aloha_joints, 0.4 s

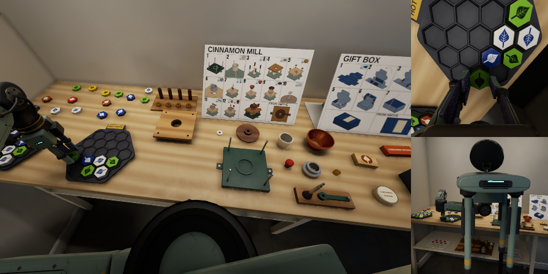R joints -91 93 83 88 -92 -97 77, 611 411 57, 0 0 -100, -96 -27 0, 39. Torso joints 618. Base. Head -10 52. Camera 230 -13 540, 61 -11 -79, -17 -98 0
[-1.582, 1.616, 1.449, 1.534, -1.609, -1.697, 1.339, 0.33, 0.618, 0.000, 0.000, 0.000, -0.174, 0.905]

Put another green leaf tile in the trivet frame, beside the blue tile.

[-1.583, 1.587, 1.466, 1.542, -1.582, -1.678, 1.343, 0.25, 0.618, 0.000, 0.000, 0.000, -0.174, 0.905]
